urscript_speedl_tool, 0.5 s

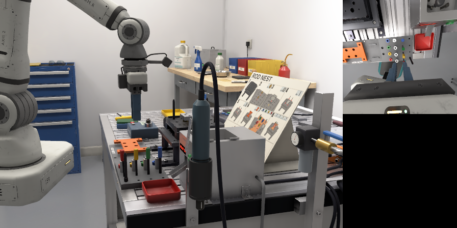R -98 205 946, 0 100 1, 25 1 -97, 16. Camera 1190, 0 21 98, 100 1 0

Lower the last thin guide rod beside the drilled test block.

speedl(in_tool([-0.071, 0.091, 0.118, 0.00, 0.00, 0.00]), a=5)
rq_move(219)
